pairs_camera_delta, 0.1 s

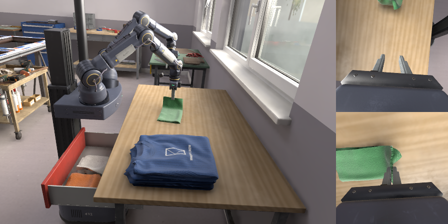R 33 -96 1538, -6 90 44, 11 -43 90, 5. L 14 -343 1760, -6 100 -1, -100 -6 -2, 40. Base. Camera 1421, 7 -91 -41

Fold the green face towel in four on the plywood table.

R: position x=+0 y=-6 z=-21 rotation rx=+3.6 ry=+0.3 rz=-0.2 grip=-5 | L: position x=+0 y=+0 z=+0 | base forward=+0 left=+0 turn_left=+0.0
